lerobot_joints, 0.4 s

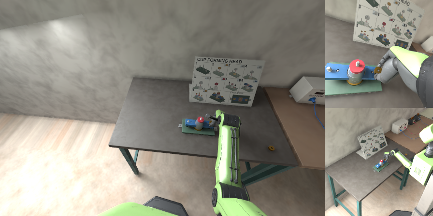R joints 20 0 80 -62 19, 615 -148 70, 5 19 -98, 96 -26 0, 11, tips 13 29 124, 16 64 125, 7 45 63, -10 43 56. Torso joints 803. Base. Camera 124 18 752, 60 15 -78, 25 -97 0
{"j1.pos": 20.2, "j2.pos": 0.3, "j3.pos": 79.9, "j4.pos": -61.6, "j5.pos": 19.2, "grip.pos": 11, "thumb_x.pos": 13.3, "thumb_y.pos": 29.3, "thumb_z.pos": 123.8, "index_x.pos": 15.5, "index_y.pos": 64.5, "index_z.pos": 125.1, "middle_x.pos": 6.9, "middle_y.pos": 45.1, "middle_z.pos": 63.4, "ring_x.pos": -9.9, "ring_y.pos": 42.9, "ring_z.pos": 56.2, "t1.pos": 803.2, "forward.pos": 0.0, "left.pos": 0.0, "turn_left.pos": 0.0}

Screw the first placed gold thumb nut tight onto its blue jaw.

{"j1.pos": 17.1, "j2.pos": 1.0, "j3.pos": 82.1, "j4.pos": -57.2, "j5.pos": 34.7, "grip.pos": 0, "thumb_x.pos": 24.9, "thumb_y.pos": 69.5, "thumb_z.pos": 103.4, "index_x.pos": 23.2, "index_y.pos": 25.8, "index_z.pos": 104.5, "middle_x.pos": 6.9, "middle_y.pos": 45.1, "middle_z.pos": 63.3, "ring_x.pos": -9.9, "ring_y.pos": 42.9, "ring_z.pos": 55.8, "t1.pos": 803.3, "forward.pos": 0.0, "left.pos": 0.0, "turn_left.pos": 0.0}
